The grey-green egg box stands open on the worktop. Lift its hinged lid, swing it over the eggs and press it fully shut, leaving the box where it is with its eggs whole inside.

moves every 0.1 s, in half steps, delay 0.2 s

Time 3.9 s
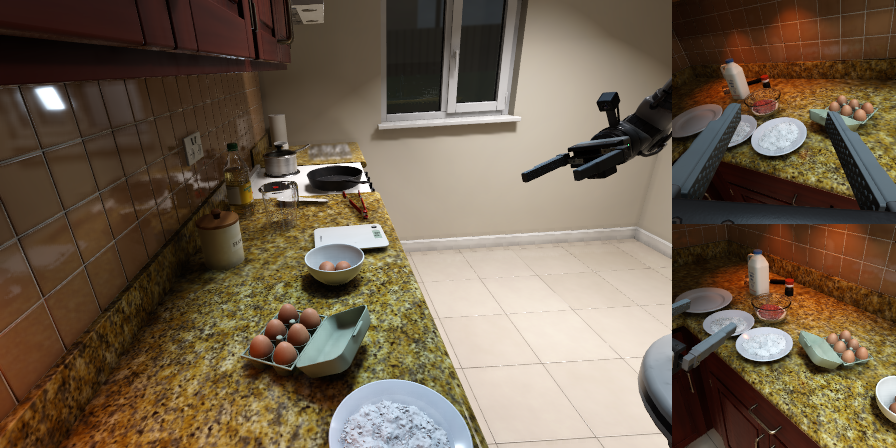C522 R583545396412515454459527587080e647466375

hold
R500502500
R495508498500500496500
R486520496497498490500
R478534494495498482500
R473550492495498475500
R467564490497496470500e486506512
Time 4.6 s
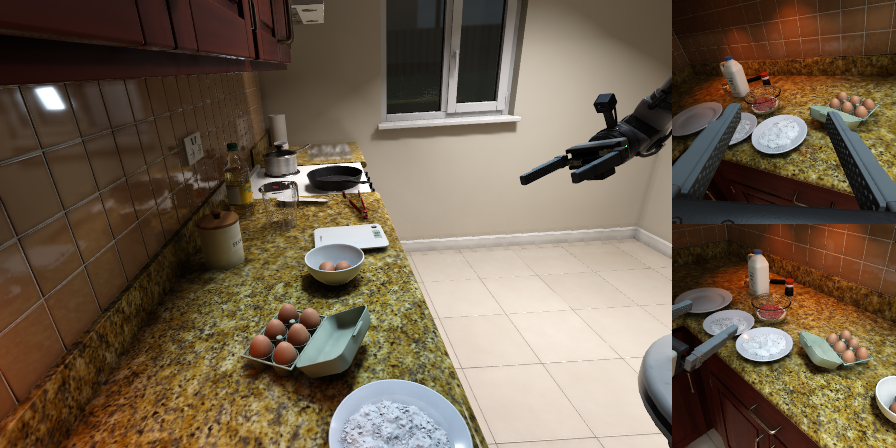C522 R580549395414520453460531586080e646467376

R464576488498496462500e485508518
R459584488499500460500e477508517
R456592486503502455500e469508515
R454598487504504452500e465510515
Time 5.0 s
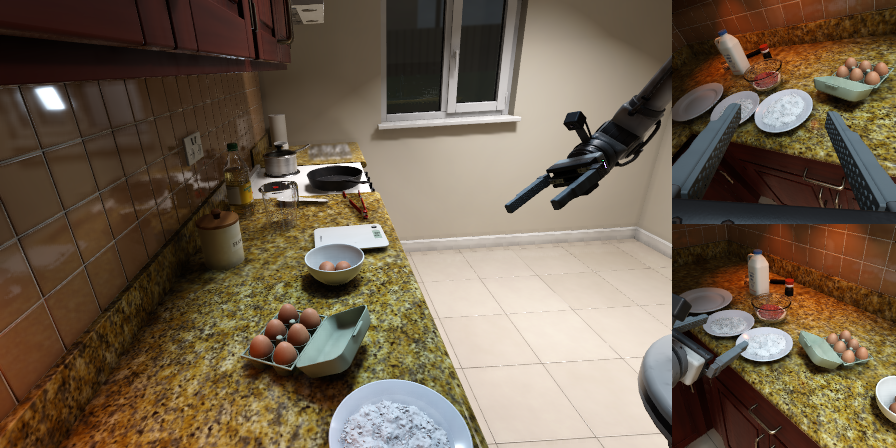C522 R573563393422539451467542585080e642468380

R454598491508506452500e460510515
R451596495513508454500e456510515
R449592498520512457500e452512513
R445584500525516461500e450512509
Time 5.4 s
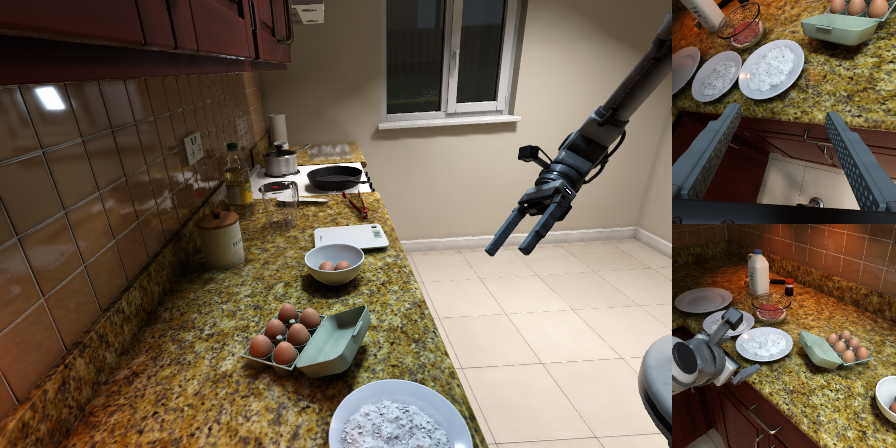C522 R565581391435561454483546587080e634471384

R442576502527518467500e448514506
R436564503529520473500e446514505
R429550504531522481500e444514501
R424534503531522490500e446514498
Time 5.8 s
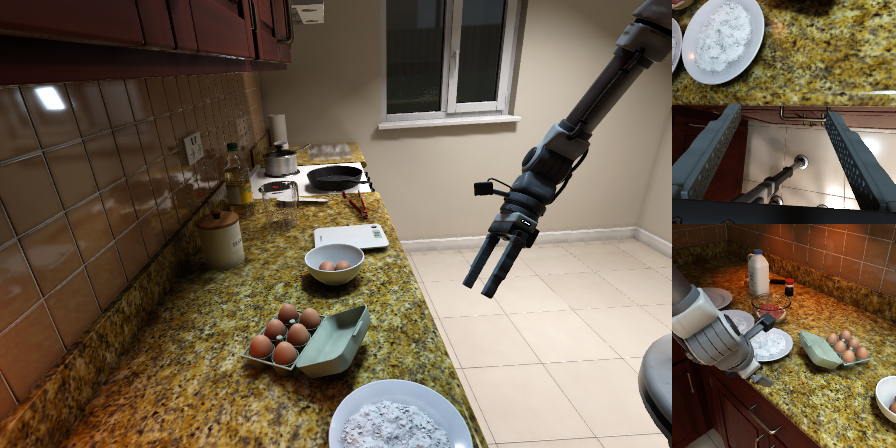C522 R553598391450582472503534594080e624474386

R422520499531522499500e448514497
R420508496528522505500e451514493
R422498490526522511500e453514494
R423490485522520515500e457514492
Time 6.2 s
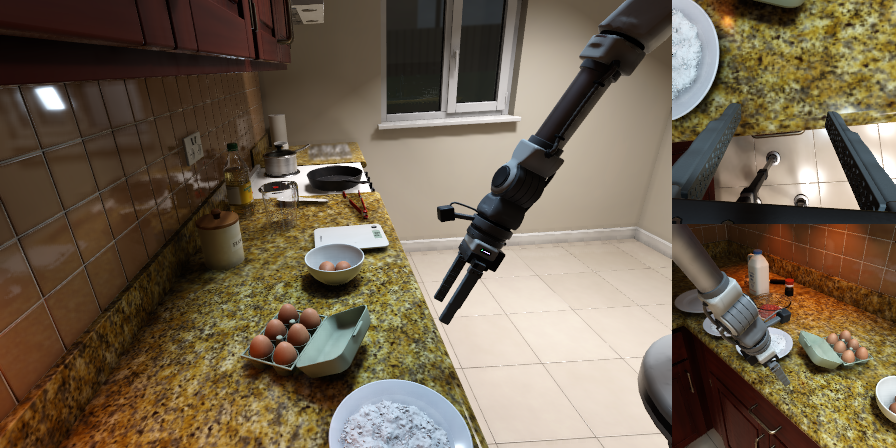C522 R537604391453588498519513597080e612477385

R429482479519518517500e461512492
R438480479515516519500e466512491
R446478477512512518500e471512493
R455480481509510516500e476510493
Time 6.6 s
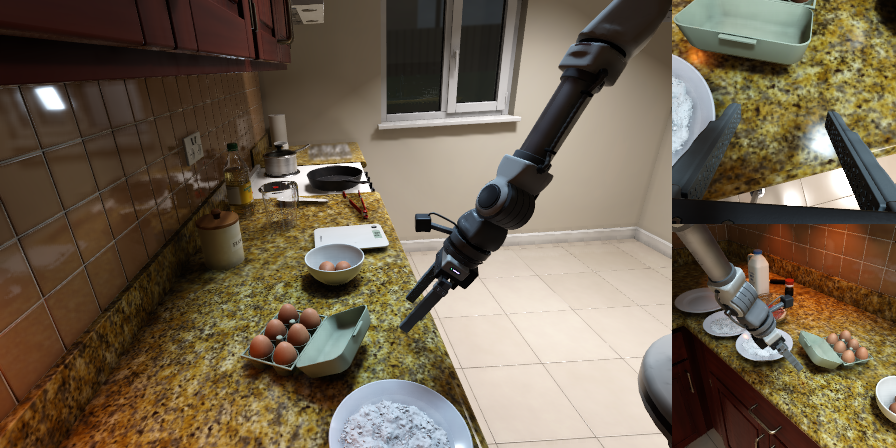C522 R522602387445582517532502595080e604480383

R465482482505508513500e481506494
R477488487503506510500e486506496
R489494492503502505500e493504499
R496498497e498502501
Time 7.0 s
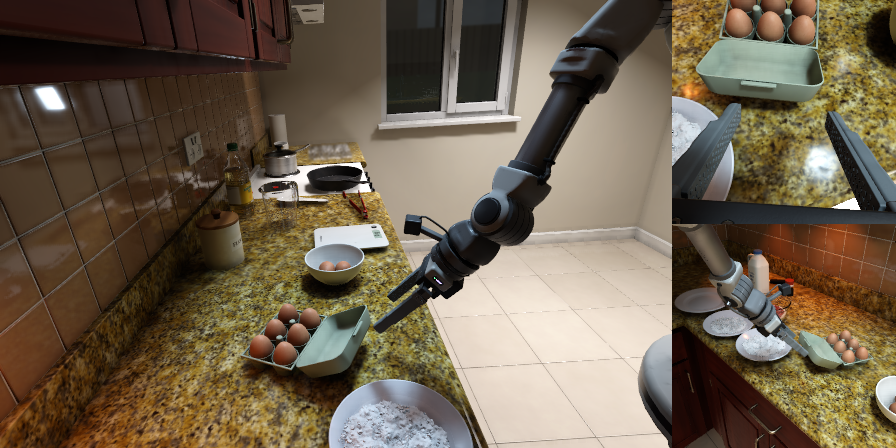C522 R514598383438574525538500593080e600481382

hold
hold
R500530500500500500460
R498562501500500500460
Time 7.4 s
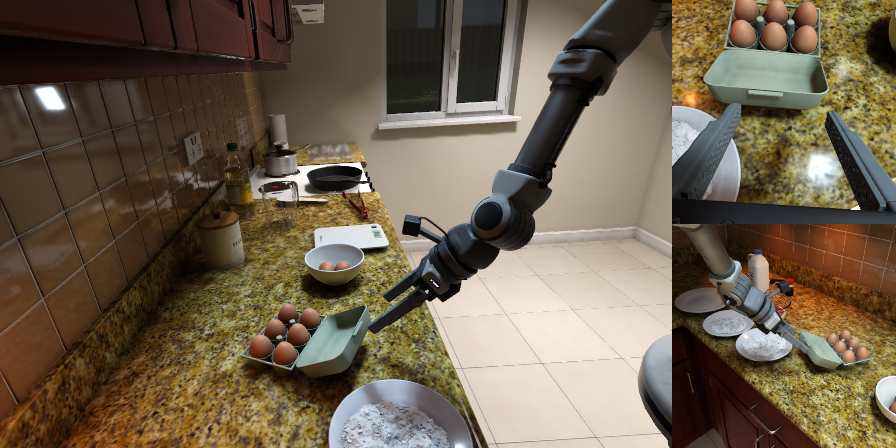C522 R513598383437573526538500592080e600481382

R496586505500500500460
R489584506501500502460
R481570508500500500460
R473552513500500500465
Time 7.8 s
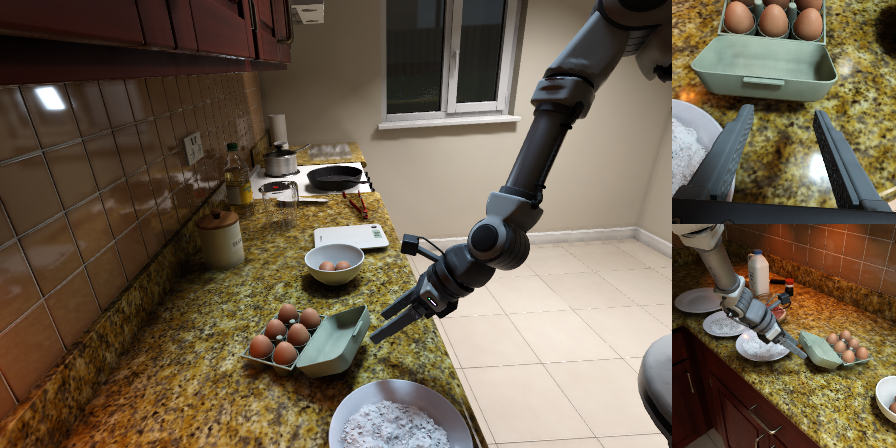C522 R512612383437573526538500592035e592494391

R467528514
R468508513
R480484509
R492466502
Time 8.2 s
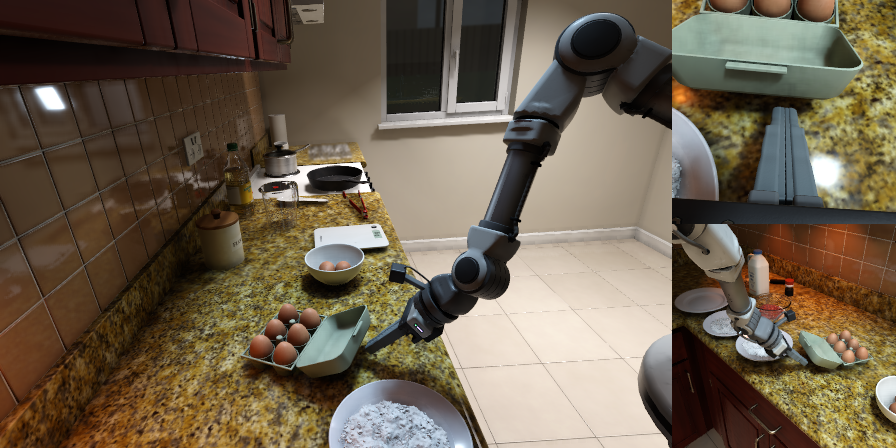C522 R506620386437573526538500592000e587502393

R496452502
R492450502
R485446506501500502500
R477440508
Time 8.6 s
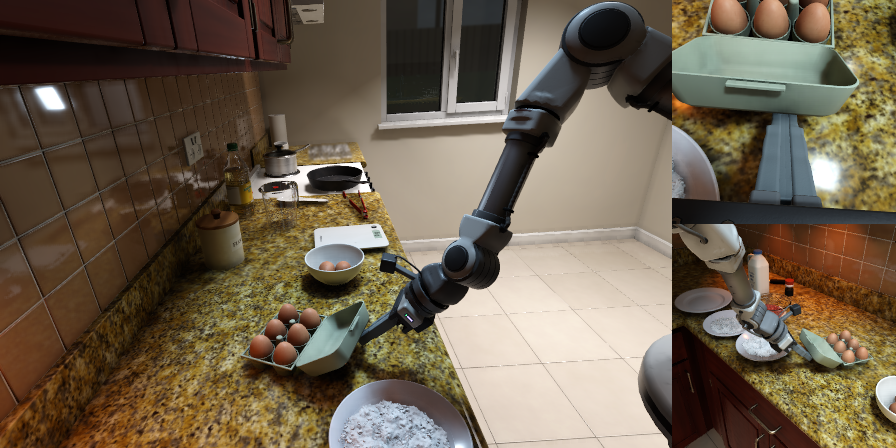C522 R504612387437573526538500592000e590495389

R465438515500500504500
R451440518501500506500
R440454519503500505500
R431464520503500505500
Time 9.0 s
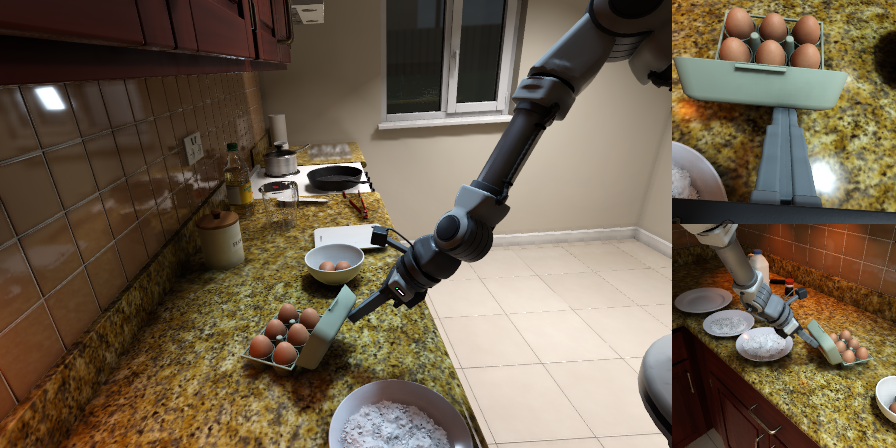C522 R499600389436572527538500592000e592488384

R426478522503500505500
R427492524504500507500
R430504522504500507500
R434516520501500506500
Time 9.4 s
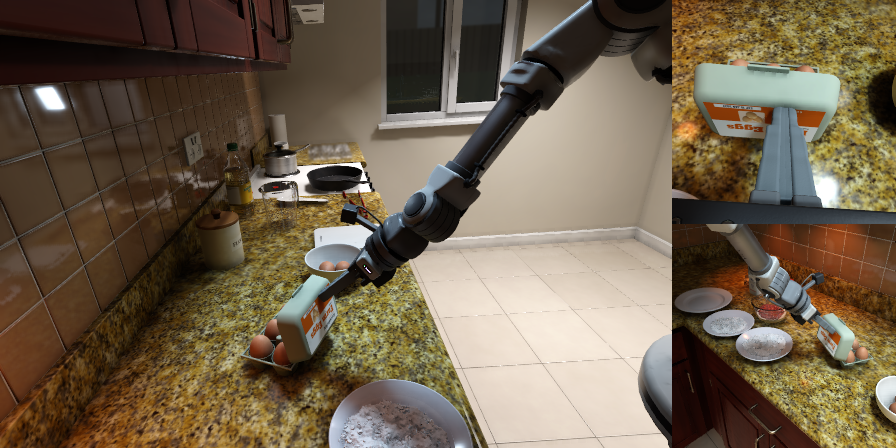C522 R484594393433569528538500592000e586490380

R442522516500500504500
R452526513502500504500
R462524509502500504500
R469524510502500504500
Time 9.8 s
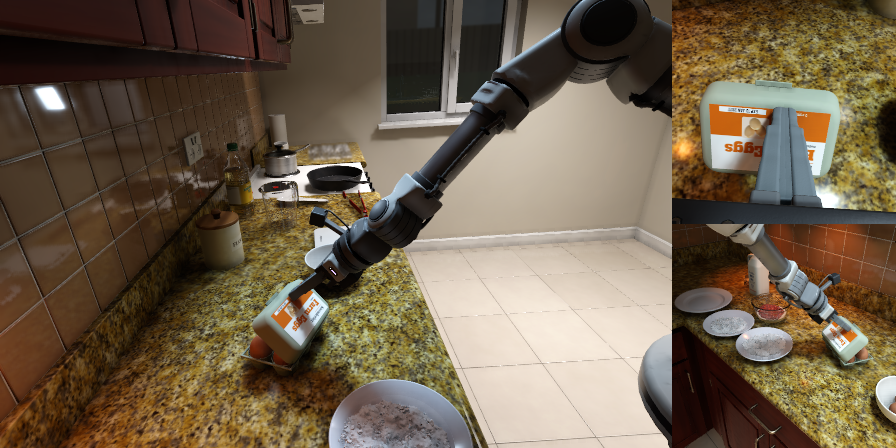C522 R472597397431566529538500592000e579499380

R476522506
R481522503
R486520503
R489518504
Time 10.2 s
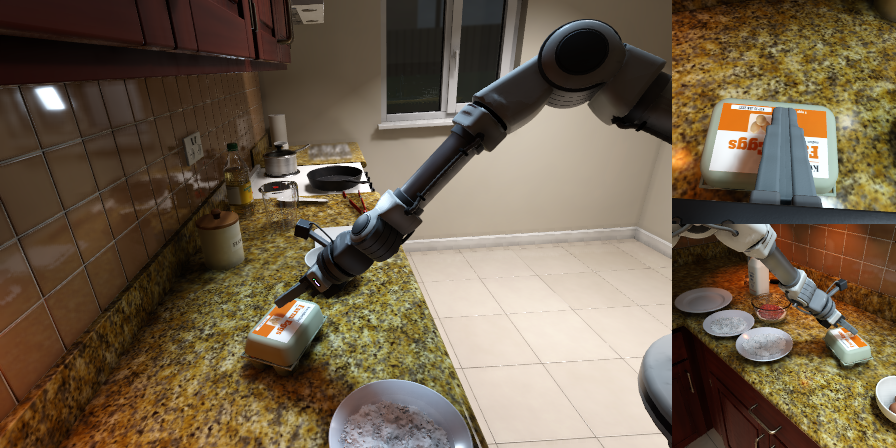C522 R466602398429565529538500592000e575506381

R494516501
R496512500
R498508501
R500504500
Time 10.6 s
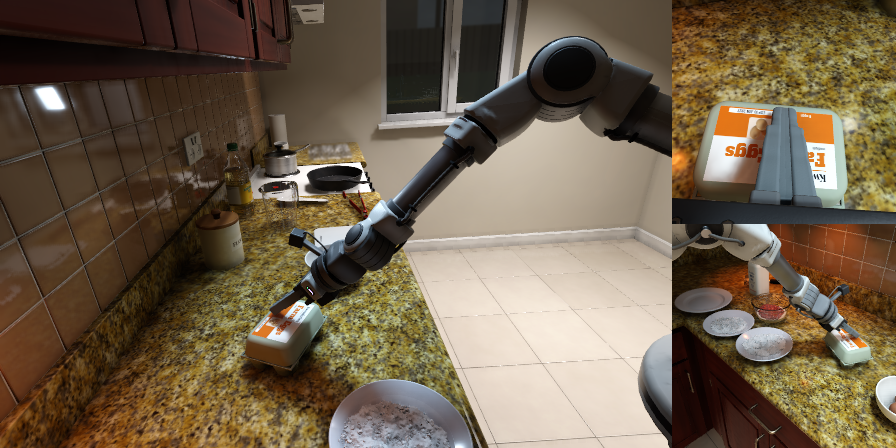C522 R464606399429564529538500592000e573509382

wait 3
R500502500
R500504500
R500508500
R500510500
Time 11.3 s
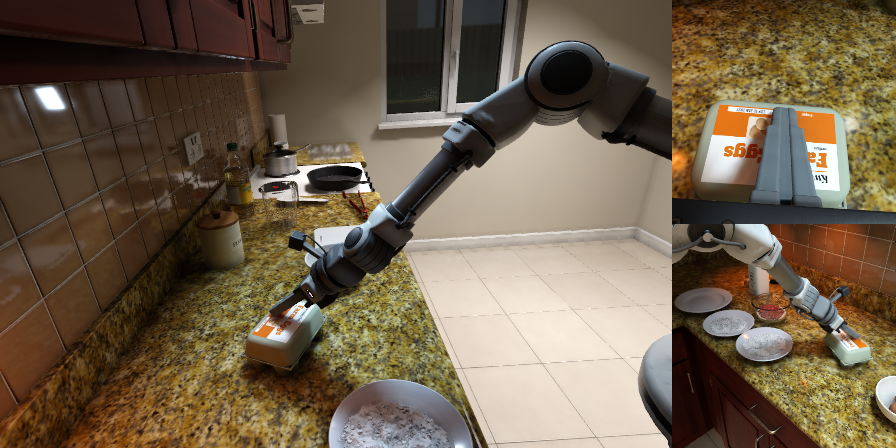C522 R463607399429564529538500592000e573509382

R500500500
hold
hold
hold
